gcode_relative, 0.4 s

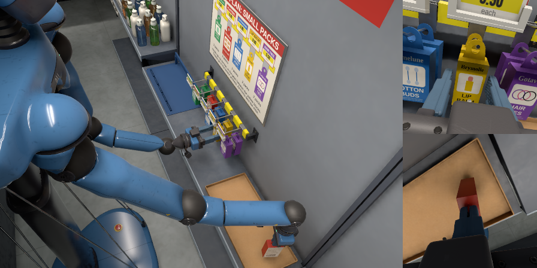R 630 -420 910, 0 0 -100, -32 -95 0, 2. L 612 102 950, 100 2 -1, 2 -100 0, 51. Base. Camera 177 -697 1988, 28 59 -76, 93 -38 4

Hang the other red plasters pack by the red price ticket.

T1 G91 G1 X-10.8 Y40.5 Z21.8 A0.0 B-0.1 C9.4 S0.0
T2 G91 G1 X-74.2 Y-19.0 Z-20.7 A0.0 B-0.1 C-2.3 S73.7
